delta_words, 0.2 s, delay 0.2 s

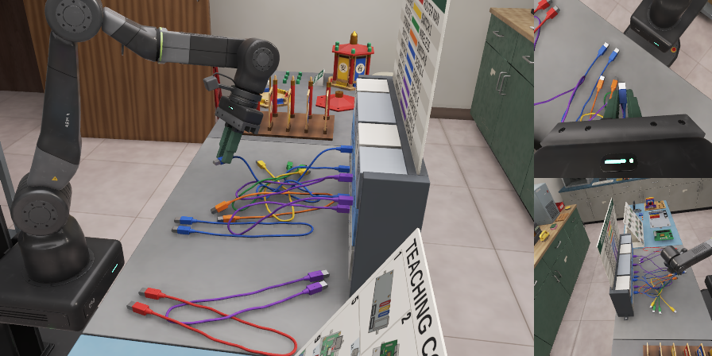R -92 471 958, -33 91 -24, -56 1 83, 13. Base. Camera 591, 0 48 88, 100 0 0

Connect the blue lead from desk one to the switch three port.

R right 43 up 18 near 1 ccw 32 tipleft 1 close 12 B500500500
